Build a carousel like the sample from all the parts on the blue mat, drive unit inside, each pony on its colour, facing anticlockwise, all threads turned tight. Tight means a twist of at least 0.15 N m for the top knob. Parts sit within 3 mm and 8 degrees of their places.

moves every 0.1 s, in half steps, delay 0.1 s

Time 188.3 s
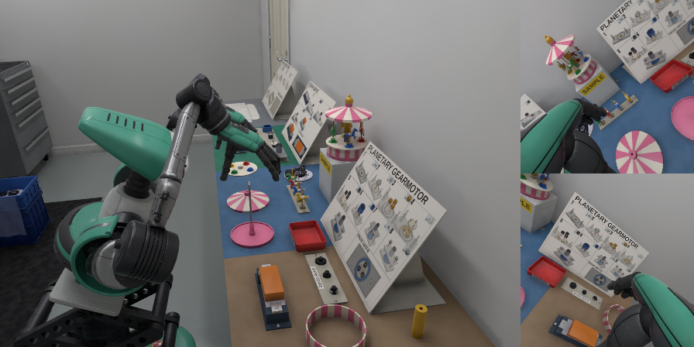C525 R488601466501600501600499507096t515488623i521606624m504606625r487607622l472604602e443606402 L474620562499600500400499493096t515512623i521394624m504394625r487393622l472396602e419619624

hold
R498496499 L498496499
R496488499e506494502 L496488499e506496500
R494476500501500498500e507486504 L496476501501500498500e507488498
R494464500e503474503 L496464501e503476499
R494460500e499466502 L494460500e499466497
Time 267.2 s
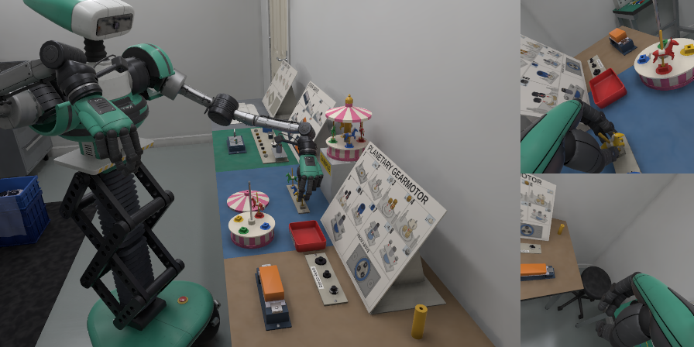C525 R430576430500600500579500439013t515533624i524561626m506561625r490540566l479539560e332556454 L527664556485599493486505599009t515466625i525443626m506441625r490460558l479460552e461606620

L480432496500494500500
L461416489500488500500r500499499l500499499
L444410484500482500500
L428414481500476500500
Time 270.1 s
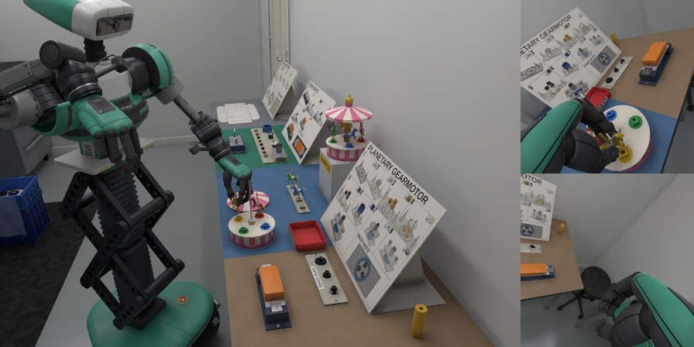C525 R430576430500600500579500439013t515533624i524561626m506561625r490540566l479539560e332556454 L474651525495599484411503546009t515466625i525443626m506441625r490457556l478458551e441627627

L502502501499498502500
L500502500499496504500
L500502500
L500504500497496501500
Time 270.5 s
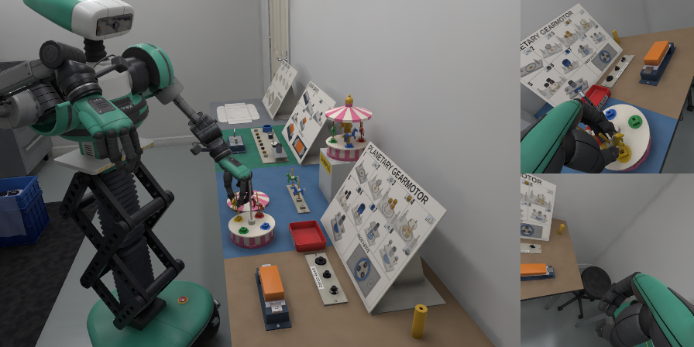C525 R430576430500600500579500439013t515533624i524561626m506561625r490540566l479539560e332556454 L474652525493598483410502544009t515466625i525443626m506441625r490457556l478458551e441627626

L500502500497496501500i497511496m500506498
L500502500
L500502500499498502500
L500504500499496504500
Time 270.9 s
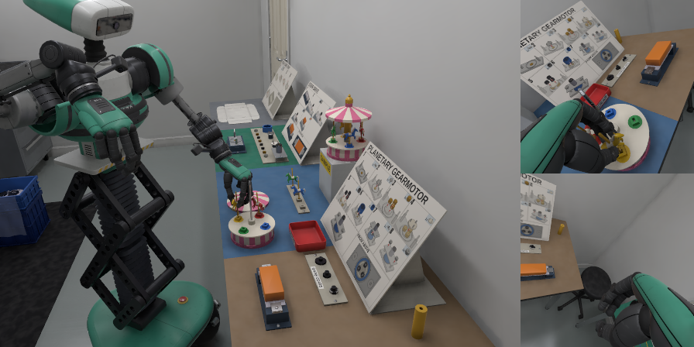C525 R430576430500600500579500439013t515533624i524561626m506561625r490540566l479539560e332556454 L474653525493598481409501543009t515466625i524443626m506441625r490457556l478458551e440628627

L500504500
L500506500
L500508500
L500510500
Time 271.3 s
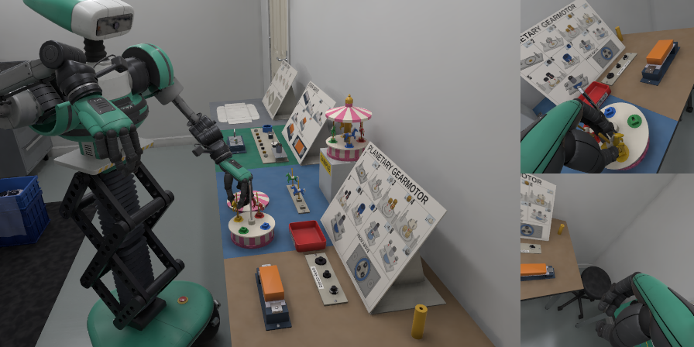C525 R430576430500600500579500439013t515533624i524561626m506561625r490540566l479539560e332556454 L474654525492598481409500541009t515466625i524443626m506441625r490457556l478458551e440628626

L500512500
L500512500
L500512500
hold
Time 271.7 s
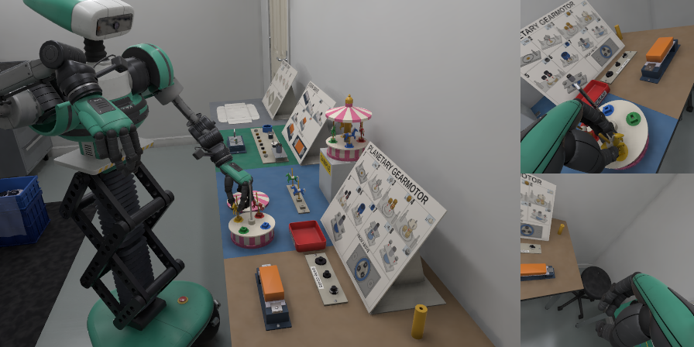C525 R430576430500600500579500439013t515533624i524561626m506561625r490540566l479539560e332556454 L474657525492598481409500541009t515466625i524443626m506441625r490457556l478458551e439628627

hold
hold
L503500505502508501500
L504498508502518501500
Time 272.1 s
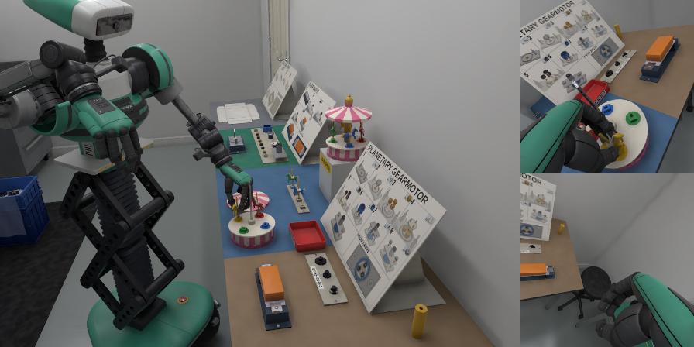C525 R430576430500600500579500439013t515533624i524561626m506561625r490540566l479539560e332556454 L474657525491598482410500544009t515466625i524443626m506441625r490457556l478458551e439628627

L507498511502528501500e522482524
L510498509502534501500e525478527
L511500510500536500500
L511500510500536500500
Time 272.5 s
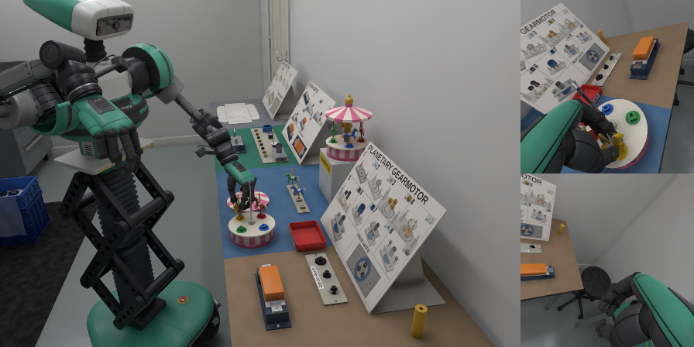C525 R430576430500600500579500439013t515533624i524561626m506561625r490540566l479539560e332556454 L476657527487598485421499562009t515466625i524443626m506441625r490457556l478458551e444624632

L511500510500536500500
L514498509500536500500
L514500509500536500500
L513498506500536500500
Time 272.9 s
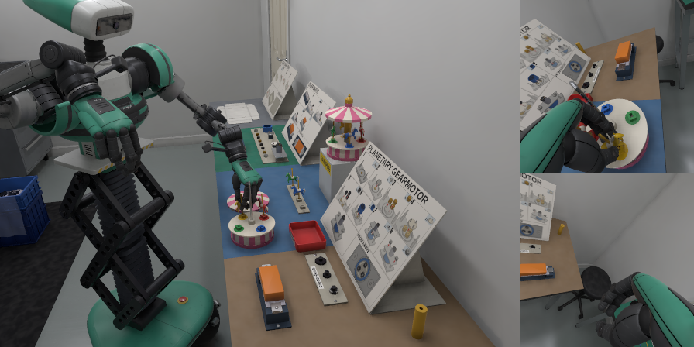C525 R430576430500600500579500439013t515533624i524561626m506561625r490540566l479539560e332556454 L478657529484598489440500580009t515466625i524443626m506441625r490457556l478458551e448620635

L513500506500536500500
L513500504500536500500
L513500504500536500500
L516498503500534500500
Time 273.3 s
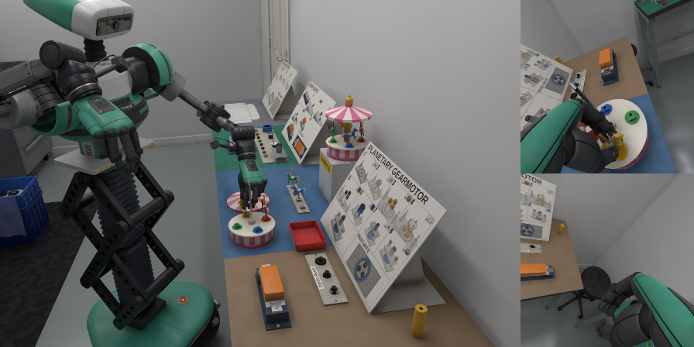C525 R430576430500600500579500439013t515533624i524561626m506561625r490540566l479539560e332556454 L481657530482598493462500593009t515466625i524443626m506441625r490457556l478458551e451617635

L516500501500534500500
L515500501500536500500
L513500500500536500500
L513498498502536501500
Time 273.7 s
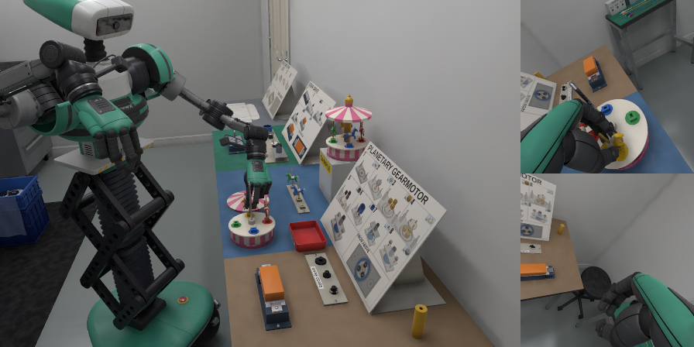C525 R430576430500600500579500439013t515533624i524561626m506561625r490540566l479539560e332556454 L484657531481598498486500599009t515466625i524443626m506441625r490457556l478458551e454614631

L515500499502536501500
L516500497500536500500
L514500496500536500500
L514500496500536500500
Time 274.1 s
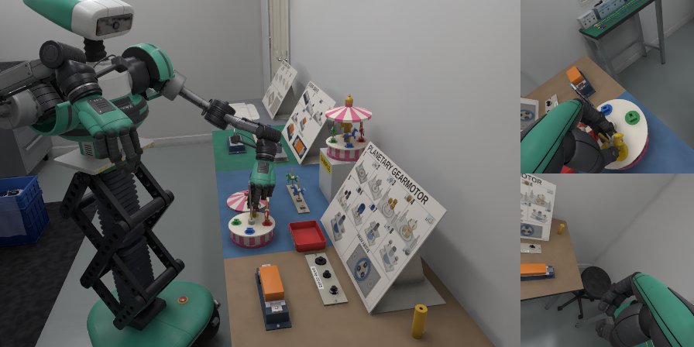C525 R430576430500600500579500439013t515533624i524561626m506561625r490540566l479539560e332556454 L487657530481598503512499599009t515466625i524443626m506441625r490457556l478458551e457611623

L513500494500536500500
L513500494500534500500
L511498493500530500500
L506498496500522500500
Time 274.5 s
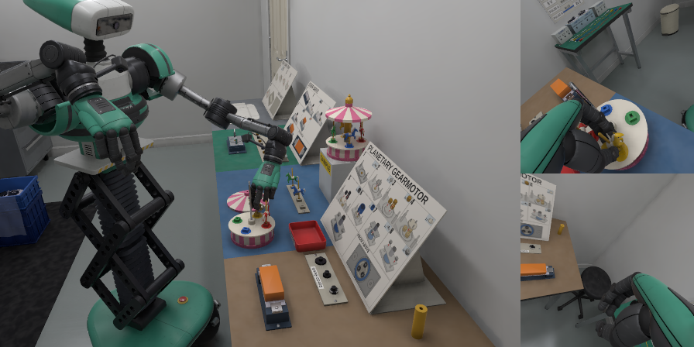C525 R430576430500600500579500439013t515533624i524561626m506561625r490540566l479539560e332556454 L489657529481598507535500594009t515466625i524443626m506441625r490457556l478458551e459607613

L503498497500512500500
hold
L500500500
hold
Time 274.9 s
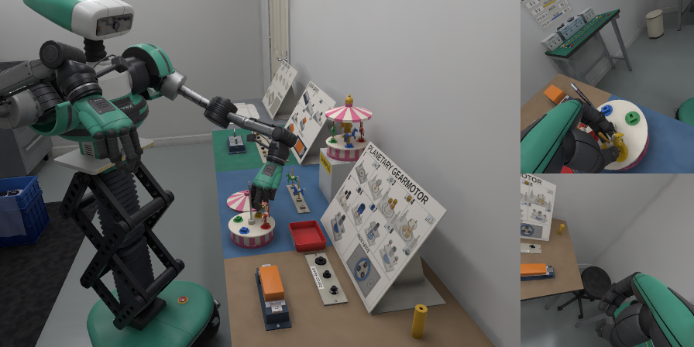C525 R430576430500600500579500439013t515533624i524561626m506561625r490540566l479539560e332556454 L490657529482598508540500592009t515466625i524443626m506441625r490457556l478458551e459606610

hold
hold
Lt501492497i498506498m500503498
Lt499500500i500501500m500501500
Lt500501500i500499500m500499500
